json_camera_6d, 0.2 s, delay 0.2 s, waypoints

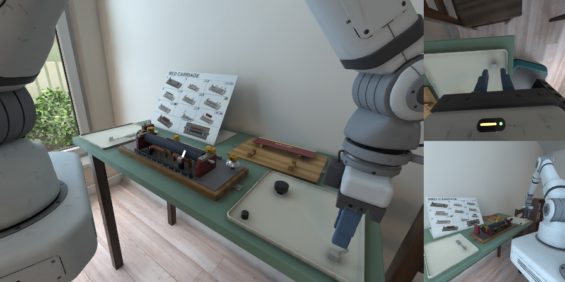R 209 144 312, -4 93 38, -58 28 -76, 27. Base. Camera 307, 4 -93 -37
{"arm": {"position": [0.209, 0.144, 0.312], "rotation": [0.814, 0.251, -0.524, -0.579, 0.285, -0.764], "gripper": 0.027}, "base": [0.000, 0.000, 0.000]}

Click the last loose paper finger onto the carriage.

{"arm": {"position": [0.208, 0.149, 0.316], "rotation": [0.812, 0.250, -0.527, -0.582, 0.285, -0.762], "gripper": 0.027}, "base": [0.000, 0.000, 0.000]}
